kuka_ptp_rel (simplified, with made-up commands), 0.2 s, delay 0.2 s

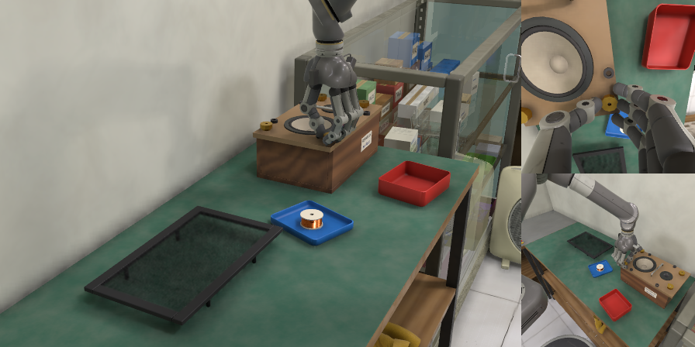R joints -17 54 -52 100 33 65 132, 576 -197 147, -3 2 -100, -89 45 4, 24, tips 0 -22 175, 30 16 177, 0 25 178, -30 18 177. Torso joints 843. Base. Camera 378 1218 683, 22 -88 -41, -97 -24 -1

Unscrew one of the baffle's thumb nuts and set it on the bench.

PTP_REL {A1 2.81, A2 -2.84, A3 5.16, A4 0.54, A5 -4.54, A6 -4.03, A7 -17.81}
GRIP(9.2)
